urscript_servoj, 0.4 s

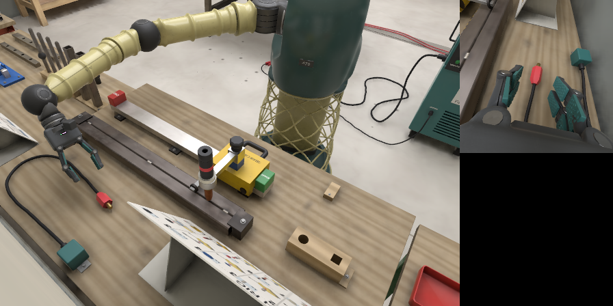R joints 89 50 93 50 130 74 -71, 979 -491 944, 30 64 -70, 91 -42 -1, 60. Torso joints 552. Base. Camera 1385 94 1611, -66 -24 -71, -35 94 1
servoj([1.5580, 0.8783, 1.6202, 0.8706, 2.2766, 1.2923, -1.2369])
rq_move(119)
set_torso([0.552])
set_base([0.000, 0.000, 0.0000])

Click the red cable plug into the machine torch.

servoj([1.5311, 0.8476, 1.6225, 0.8412, 2.2847, 1.2816, -1.2672])
set_base([0.000, 0.000, 0.0001])
